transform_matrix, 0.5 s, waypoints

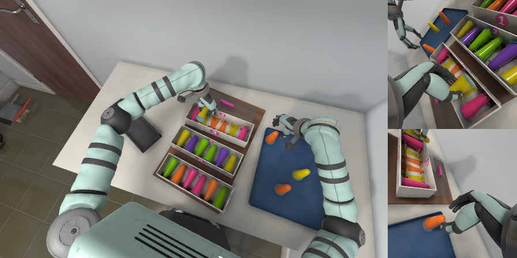R 605 -226 112, 0 -1 -100, 84 54 0, 38, tips 13 14 104, 17 65 105, 3 65 105. L 604 75 110, 3 26 -97, 11 96 26, 22, tips 12 -21 104, 18 -56 106, 3 -56 105. Base. Camera 237 -29 760, 39 17 -91, 31 -95 -5
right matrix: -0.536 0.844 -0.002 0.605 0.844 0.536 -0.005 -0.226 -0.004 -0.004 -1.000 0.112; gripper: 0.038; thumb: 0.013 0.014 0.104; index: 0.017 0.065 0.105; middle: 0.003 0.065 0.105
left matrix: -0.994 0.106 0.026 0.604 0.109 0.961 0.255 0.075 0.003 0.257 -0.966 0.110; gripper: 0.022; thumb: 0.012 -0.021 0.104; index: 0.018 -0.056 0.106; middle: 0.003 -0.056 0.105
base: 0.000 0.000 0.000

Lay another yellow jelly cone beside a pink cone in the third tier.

right matrix: -0.536 0.844 -0.003 0.605 0.844 0.536 -0.004 -0.226 -0.002 -0.005 -1.000 0.102; gripper: 0.029; thumb: 0.013 0.019 0.104; index: 0.017 0.061 0.105; middle: 0.003 0.061 0.105
left matrix: -0.996 0.093 0.011 0.605 0.093 0.962 0.257 0.075 0.013 0.257 -0.966 0.101; gripper: 0.007; thumb: 0.014 -0.033 0.101; index: 0.017 -0.048 0.103; middle: 0.003 -0.052 0.104
